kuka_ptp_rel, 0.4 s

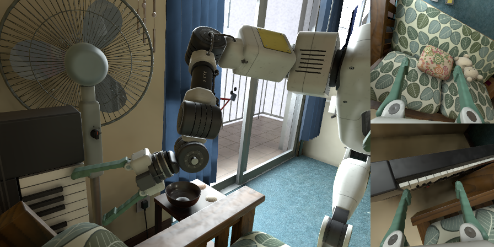R joints -35 136 47 88 -56 -55 89, 797 -601 734, 63 -66 -42, -29 30 -91, 124. L joints 169 -8 -104 72 -84 41 168, 591 -41 932, 0 0 -100, 0 100 0, 124. Torso joints 179. Camera 1110 -143 1089, -79 -53 -31, -57 82 4

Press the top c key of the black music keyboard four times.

R: PTP_REL {A1 0.95, A2 -1.56, A3 -1.68, A4 0.34, A5 2.91, A6 0.27, A7 -2.36}
L: PTP_REL {A1 -0.06, A2 -0.06, A3 0.00, A4 -0.11, A5 -0.01, A6 -0.01, A7 -0.05}
